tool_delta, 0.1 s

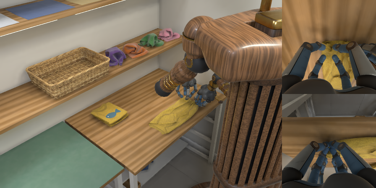R 397 1166 1618, -29 91 28, -96 -29 -6, 5, tips 0 -11 179, 10 -1 180, 0 14 178, -13 0 179. L 305 1149 1700, 0 100 0, 100 0 2, 40, tips 0 30 178, 29 0 178, 0 -29 179, -29 0 179. Base. Camera 1196, -2 55 83, 100 3 0

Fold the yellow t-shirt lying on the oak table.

R500500500500500500495t500532476i455501460m500457466r545500462 L502500501500500500501i500500500m500500500r500500500 B500500500
